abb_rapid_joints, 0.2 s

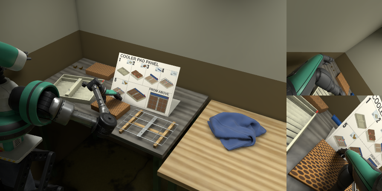R joints 37 52 -38 109 24 -83 52, 525 -298 851, -5 -15 -99, 96 -28 -1, 96, tips 16 -27 115, 21 121 116, 4 120 118, -13 119 115, -28 110 98. L joints 7 23 9 139 23 -59 100, 518 224 1109, 71 -69 -12, -68 -72 13, 96, tips 15 12 123, 21 -106 124, 4 -106 125, -13 -107 122, -28 -104 102. Torso joints 251. Base. Camera -832 -964 1923, 79 26 -56, 31 -95 -1
T_ROB_R: MoveAbsJ [36.6,52.0,-38.2,109.4,24.4,-83.3,51.7], vmax, fine, tool0;
T_ROB_R: g_MoveTo 96.0;
T_ROB_R: Set_thumb [16.0,-27.2,114.6];
T_ROB_R: Set_index [20.7,120.5,115.5];
T_ROB_R: Set_middle [4.3,119.5,117.7];
T_ROB_R: Set_ring [-12.6,118.8,115.2];
T_ROB_R: Set_little [-28.2,109.9,98.5];
T_ROB_L: MoveAbsJ [7.4,22.6,9.0,139.4,22.7,-58.9,99.8], vmax, fine, tool0;
T_ROB_L: g_MoveTo 96.0;
T_ROB_L: Set_thumb [15.1,12.0,123.1];
T_ROB_L: Set_index [21.1,-105.6,124.2];
T_ROB_L: Set_middle [4.0,-106.2,125.3];
T_ROB_L: Set_ring [-12.6,-106.9,121.5];
T_ROB_L: Set_little [-28.1,-104.4,102.2];
Set_torso [250.6];
Set_base [0.0,0.0,0.0];

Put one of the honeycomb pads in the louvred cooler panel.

T_ROB_R: MoveAbsJ [36.6,52.0,-38.2,109.4,24.1,-83.1,51.9], vmax, fine, tool0;
T_ROB_R: Set_thumb [14.1,-21.1,117.7];
T_ROB_R: Set_index [20.7,112.4,119.5];
T_ROB_R: Set_middle [4.3,114.4,119.6];
T_ROB_R: Set_ring [-12.7,112.8,117.2];
T_ROB_R: Set_little [-28.1,109.1,99.3];
T_ROB_L: MoveAbsJ [7.5,22.6,8.9,139.3,22.6,-59.0,99.8], vmax, fine, tool0;
